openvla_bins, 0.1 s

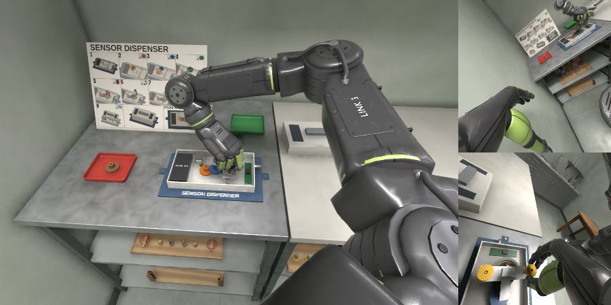R -6 35 595, -2 71 71, 84 39 -37, 19, tips 15 29 124, 24 63 125, 6 62 125, -10 41 58, -22 42 52. L -480 276 101, 0 71 71, 7 71 -70, 96, tips 15 12 123, 21 -106 124, 4 -106 125, -13 -107 122, -28 -104 102. Base. Head -36 45. Camera 1342, 0 -71 -71

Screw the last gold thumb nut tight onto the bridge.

128 128 129 129 127 127 11 128 128 128 128 128 128 128 128 128 128 128 128 128 128 128 128 128 128 128 128 128 255 128 128 128 128 128 128 128 128 128 128 128 128 128 128 128 128 128 128 128 128
